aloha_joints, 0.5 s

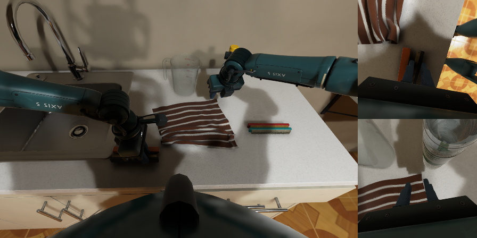R joints 87 29 -104 75 -106 56 44, 630 -151 967, 41 7 -91, 18 -98 0, 33. L joints 95 38 -117 118 -96 58 -11, 370 102 944, 0 -17 -99, -100 0 0, 18. Torso joints 477. Base. Head 0 48. Camera 108 0 1403, 67 0 -74, 0 -100 0
[1.663, 0.667, -2.034, 2.061, -1.668, 1.011, -0.185, 0.16, 1.522, 0.506, -1.810, 1.314, -1.853, 0.971, 0.763, 0.30, 0.477, 0.000, 0.000, 0.000, 0.002, 0.838]

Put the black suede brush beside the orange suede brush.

[1.642, 0.662, -2.043, 2.049, -1.690, 0.998, -0.184, 0.13, 1.502, 0.468, -1.814, 1.271, -1.879, 0.964, 0.815, 0.30, 0.477, 0.000, 0.000, 0.000, 0.002, 0.836]
